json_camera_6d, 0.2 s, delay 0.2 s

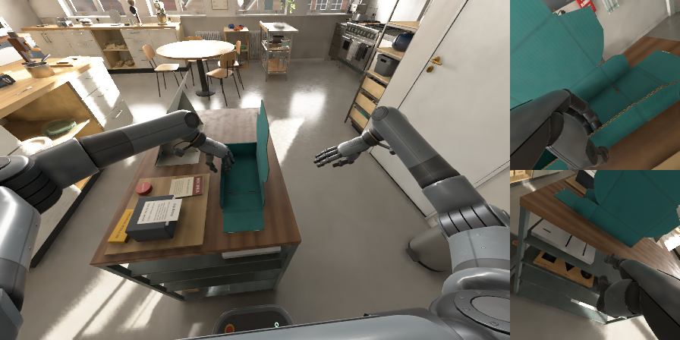R 355 -9 695, 7 70 71, -99 -6 16, 49, tips 28 82 94, 33 142 96, 6 153 101, -22 144 97. L -135 -3 673, 0 70 72, -100 7 -6, 26, tips 17 -25 124, 25 -67 125, 6 -68 124, -14 -68 121. Base. Camera 1410, 0 -69 -72
{"right": {"position": [0.355, -0.009, 0.695], "rotation": [-0.151, 0.709, -0.688, -0.986, -0.056, 0.158], "gripper": 0.049, "thumb": [0.028, 0.082, 0.094], "index": [0.033, 0.142, 0.096], "middle": [0.006, 0.153, 0.101], "ring": [-0.022, 0.144, 0.097]}, "left": {"position": [-0.135, -0.003, 0.673], "rotation": [0.092, 0.716, -0.692, -0.996, 0.066, -0.065], "gripper": 0.026, "thumb": [0.017, -0.025, 0.124], "index": [0.025, -0.067, 0.125], "middle": [0.006, -0.068, 0.124], "ring": [-0.014, -0.068, 0.121]}, "base": [0.000, 0.000, 0.000]}

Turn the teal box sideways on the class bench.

{"right": {"position": [0.355, -0.009, 0.695], "rotation": [-0.151, 0.709, -0.688, -0.986, -0.057, 0.158], "gripper": 0.049, "thumb": [0.028, 0.082, 0.093], "index": [0.034, 0.142, 0.096], "middle": [0.006, 0.152, 0.102], "ring": [-0.022, 0.144, 0.097]}, "left": {"position": [-0.134, 0.005, 0.680], "rotation": [0.092, 0.716, -0.692, -0.996, 0.061, -0.070], "gripper": 0.021, "thumb": [0.017, -0.026, 0.123], "index": [0.025, -0.067, 0.125], "middle": [0.006, -0.067, 0.125], "ring": [-0.015, -0.068, 0.121]}, "base": [0.000, 0.000, 0.000]}
